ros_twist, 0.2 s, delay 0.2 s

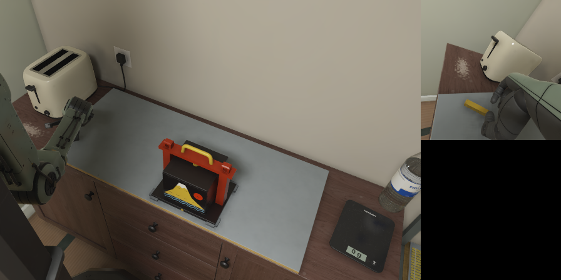R 540 80 838, 1 10 -99, 91 42 5, 11, tips 22 35 129, 24 78 131, 8 52 90, -13 49 80. Base. Camera -374 -378 1798, 69 -5 -72, 0 -100 7

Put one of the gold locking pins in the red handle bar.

twist: {linear: {x: -0.002, y: 0.001, z: -0.054}, angular: {x: 0.01, y: -0.03, z: 0.00}}
gripper: {position: 0.011}
thumb: {thumb_x: 0.000, thumb_y: 0.000, thumb_z: 0.000}
index: {index_x: 0.000, index_y: 0.000, index_z: 0.000}
middle: {middle_x: 0.000, middle_y: 0.000, middle_z: 0.000}
ring: {ring_x: 0.000, ring_y: 0.000, ring_z: 0.000}
cmd_vel: {linear: {x: 0.000, y: 0.000}, angular: {z: 0.00}}
